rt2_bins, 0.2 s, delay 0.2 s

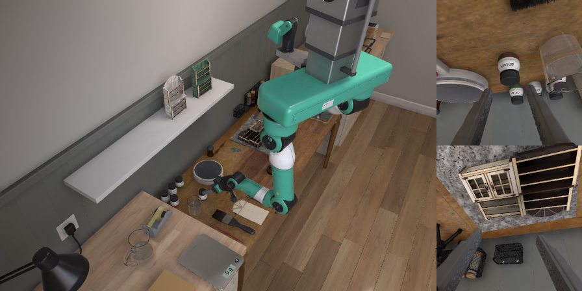R 599 -265 163, 48 -5 -87, 1 100 -5, 80. L 324 288 98, 67 19 -72, -26 96 0, 49. Base. Camera -696 928 1395, 63 -43 -65, -56 -83 0

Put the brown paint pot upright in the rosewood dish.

0 128 128 128 128 128 128 0 139 131 116 128 128 128 99 128 128 128
